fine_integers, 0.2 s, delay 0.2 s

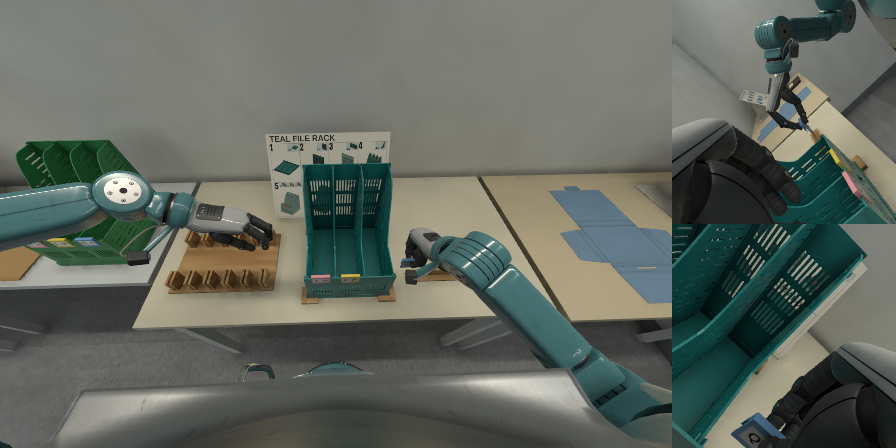R 375 -201 184, 0 0 -100, 100 0 0, 3, tips 15 37 124, 21 55 125, 4 55 125. L 378 157 270, 5 -31 -95, -5 95 -31, 18, tips 15 -31 124, 21 -63 125, 4 -63 125. Base. Camera 119 -3 680, 60 -2 -80, -4 -100 0
37509,-20133,18353,22158,22241,52,320,1541,3701,12410,2092,5503,12524,415,5539,12530,37766,15692,26989,-894,30564,-4900,1775,1524,-3063,12437,2110,-6327,12513,391,-6348,12525,0,0,0

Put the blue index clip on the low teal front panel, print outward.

35610,-12861,18262,22107,22305,51,0,1628,4649,12135,2038,4868,12315,472,5206,12408,37756,15710,26969,-895,30561,-4912,1776,1525,-3079,12440,2108,-6276,12518,395,-6288,12523,-19,24,0
